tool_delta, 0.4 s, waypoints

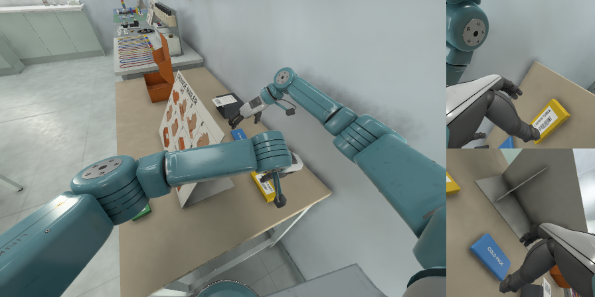R 90 417 530, -10 94 33, -96 -1 -28, 90, tips 15 -6 124, 21 99 125, 4 99 125. L 166 416 278, -12 96 27, -92 0 -39, 79, tips 15 0 125, 21 -94 126, 4 -94 125. Base. Head -14 47. Camera 514, 0 73 68, 100 0 0

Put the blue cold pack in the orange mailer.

R514505534500500500479t500512500i500488500m500488500 L494511540501500504482t500490500i500511500m500512500 B500500500 E499500
